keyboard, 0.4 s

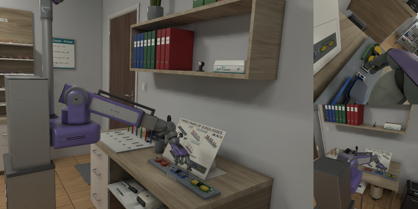R 169 549 1289, 3 100 0, 60 -1 -80, 93, tips 15 -8 122, 23 103 119, 6 98 123, -9 31 79, -18 32 70. Base. Camera 618, 1 15 99, 100 -4 0

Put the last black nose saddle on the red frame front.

> a15 f1 w23 q4
